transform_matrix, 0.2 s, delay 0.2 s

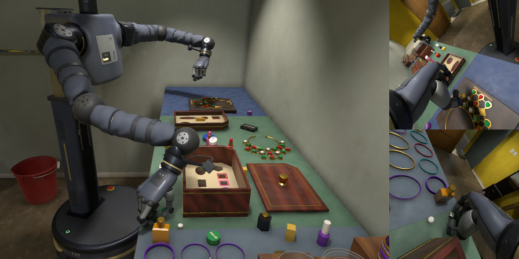R 566 -539 789, -3 -5 -100, -46 -88 6, 16, tips 17 25 106, 17 68 108, 6 44 74, -10 40 66, -21 39 60. L 406 392 938, -1 -5 -100, 10 99 -5, 16, tips 17 -25 106, 17 -69 107, 6 -43 74, -10 -40 66, -22 -39 60. Base. Camera 807 -1054 1290, -25 89 -39, 96 28 2
right matrix: 0.885 -0.464 -0.030 0.566 -0.465 -0.884 -0.048 -0.539 -0.004 0.057 -0.998 0.789; gripper: 0.016; thumb: 0.017 0.025 0.106; index: 0.017 0.068 0.108; middle: 0.006 0.044 0.074; ring: -0.010 0.040 0.066; little: -0.021 0.039 0.060
left matrix: -0.995 0.101 -0.007 0.406 0.101 0.994 -0.049 0.392 0.002 -0.049 -0.999 0.938; gripper: 0.016; thumb: 0.017 -0.025 0.106; index: 0.017 -0.069 0.107; middle: 0.006 -0.043 0.074; ring: -0.010 -0.040 0.066; little: -0.022 -0.039 0.060
base: 0.000 0.000 0.000

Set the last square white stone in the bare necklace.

right matrix: 0.884 -0.467 -0.026 0.568 -0.468 -0.883 -0.048 -0.539 0.000 0.055 -0.998 0.788; index: 0.017 0.068 0.107; middle: 0.006 0.043 0.074; little: -0.021 0.039 0.059
left index: 0.017 -0.068 0.107; little: -0.021 -0.039 0.060
